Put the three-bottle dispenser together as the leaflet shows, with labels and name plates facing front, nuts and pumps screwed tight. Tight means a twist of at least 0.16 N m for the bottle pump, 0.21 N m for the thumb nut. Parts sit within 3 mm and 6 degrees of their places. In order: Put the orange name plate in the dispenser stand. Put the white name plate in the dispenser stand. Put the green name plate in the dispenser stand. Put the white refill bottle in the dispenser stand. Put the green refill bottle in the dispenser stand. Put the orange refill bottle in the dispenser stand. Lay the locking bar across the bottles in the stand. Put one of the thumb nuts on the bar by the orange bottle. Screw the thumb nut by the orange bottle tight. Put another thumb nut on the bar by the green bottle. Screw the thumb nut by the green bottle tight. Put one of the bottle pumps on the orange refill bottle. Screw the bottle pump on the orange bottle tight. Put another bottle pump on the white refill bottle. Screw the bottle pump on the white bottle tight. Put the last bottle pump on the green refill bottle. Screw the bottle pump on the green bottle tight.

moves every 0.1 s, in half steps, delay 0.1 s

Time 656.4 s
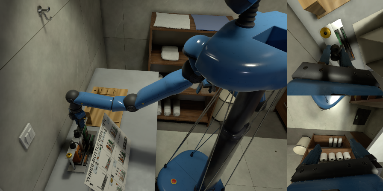C542 R617758548486597520403491477094e670711471 L409750457499600500569500428031e489693450

L500500500500602500500
L500500500500602500500
L500500500500604500500
L500500500500604500500
L500500500500602500500
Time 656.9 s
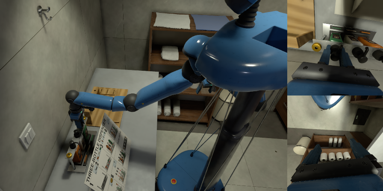C542 R617758548486597520403491477094e670711471 L409750457500600500488500401031e489693449

L500500500498602501500
L500500500498602501500
L500500500500602500500
L500500500500602500500
L500500500500604500500
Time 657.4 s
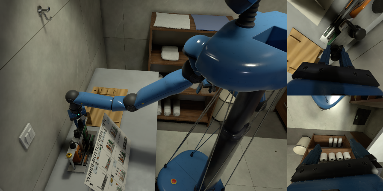C542 R617758548486597520403491477094e670711471 L409750457500600500407500464031e489692450

L500500500501604502500
L500500500501602502500
L500500500499602503500
L500500500498602501500
L500500500500604500500
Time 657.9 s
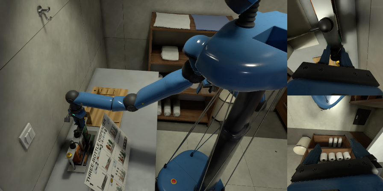C542 R617758548486597520403491477094e670711471 L409750457500600500418500558031e489693450

L500500500500604500500
L500500500501596502519
L500500500501558502500
L500500500500520500500
hold
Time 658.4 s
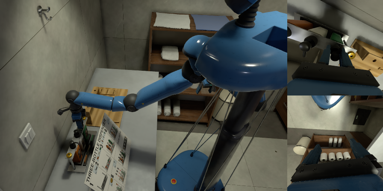C542 R617758548486597520403491477094e670711471 L409750457500600500489500599033e489693450

hold
hold
L500498500500498500516
L500488500
L500480500500500500519
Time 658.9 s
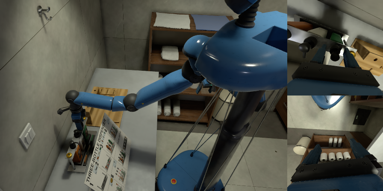C542 R617758548486597520403491477094e670711471 L409750457500600500491500600056e489693450

L500484500
hold
L501488511
L501490513504492503500
L500490513505456502500
